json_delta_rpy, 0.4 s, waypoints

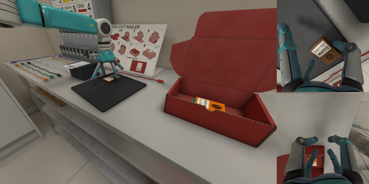R 440 -219 942, 0 0 -100, -71 71 0, 40, tips 0 -26 123, 26 0 123, 0 27 123, -26 0 123. L 525 456 835, 0 0 -100, 13 99 0, 70, tips 0 42 123, 95 0 110, 0 -41 123, -96 0 109. Base. Head 31 32. Camera 154 47 1054, 73 44 -52, 52 -85 0

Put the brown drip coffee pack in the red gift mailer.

{"right": {"position": {"x": -0.4, "y": -0.1, "z": 0.2}, "index": {"index_x": 0.1, "index_y": 0.0, "index_z": 0.0}, "middle": {"middle_x": 0.0, "middle_y": -0.1, "middle_z": 0.1}, "ring": {"ring_x": 0.3, "ring_y": 0.0, "ring_z": -0.2}}, "left": {"position": {"x": 0.9, "y": -0.3, "z": -22.7}, "rotation": {"roll": 0.1, "pitch": -0.2, "yaw": -0.2}, "grip": 0.43, "thumb": {"thumb_x": 0.0, "thumb_y": -6.5, "thumb_z": 0.0}, "index": {"index_x": 1.4, "index_y": 0.0, "index_z": -1.3}, "middle": {"middle_x": 0.0, "middle_y": 7.4, "middle_z": 0.0}, "ring": {"ring_x": -1.0, "ring_y": 0.0, "ring_z": -1.0}}, "head": {"pan": -0.1, "tilt": 0.0}}
